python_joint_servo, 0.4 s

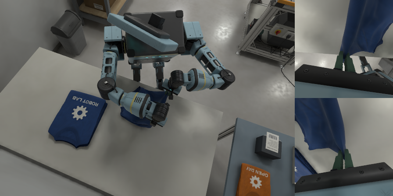R joints 127 11 -89 74 -84 101 -84, 557 -52 152, -6 -11 -99, 54 83 -12, 7. L joints 117 29 -74 123 -81 97 63, 371 66 153, -7 -10 -99, -53 -84 13, 7. Torso joints 362. Base. Camera 855 -159 1159, -42 8 -91, 11 99 4
right.servo_j([2.220, 0.198, -1.556, 1.287, -1.465, 1.764, -1.469])
right.gripper.move(0.007)
left.servo_j([2.045, 0.503, -1.295, 2.138, -1.409, 1.698, 1.093])
left.gripper.move(0.007)
torso.move(0.362)
base.move(0.000, 0.000, 0.000)

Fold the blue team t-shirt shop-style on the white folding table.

right.servo_j([2.257, 0.244, -1.458, 1.312, -1.464, 1.772, -1.463])
right.gripper.move(0.006)
left.servo_j([2.254, 0.447, -1.358, 2.055, -1.289, 1.749, 1.071])
left.gripper.move(0.006)
torso.move(0.368)
